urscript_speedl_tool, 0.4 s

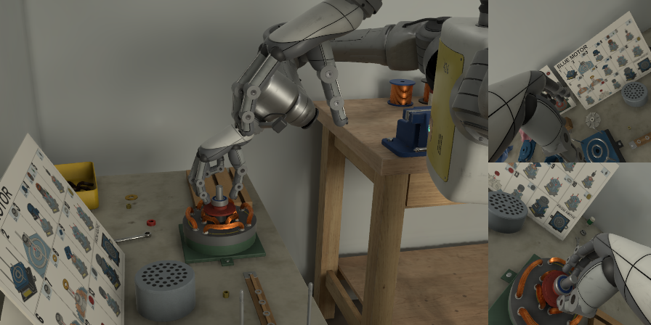R -48 459 1045, 0 100 0, -98 0 -19, 39, tips 14 23 134, 26 79 136, 6 78 136, -11 45 64. L 59 191 669, 0 100 0, 97 0 24, 104, tips 9 10 133, 25 -112 135, 6 -113 135, -11 -113 131. Base. Camera 566, 0 35 94, 100 0 0

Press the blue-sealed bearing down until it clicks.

speedl(in_tool([0.001, 0.001, -0.015, 0.00, 0.00, 0.01]), a=5) # right
rq_move(209) # right
set_thumb([0.005, 0.025, 0.001]) # right
set_index([-0.002, -0.025, -0.001]) # right
set_middle([0.000, -0.027, -0.001]) # right
set_ring([0.000, -0.002, 0.012]) # right
speedl(in_tool([0.000, 0.000, 0.000, 0.00, 0.00, 0.00]), a=5) # left
rq_move(0) # left
set_thumb([0.000, 0.000, 0.000]) # left
set_index([0.000, 0.000, 0.000]) # left
set_middle([0.000, 0.000, 0.000]) # left
set_ring([0.000, 0.000, 0.000]) # left
set_base([0.000, 0.000, 0.000])
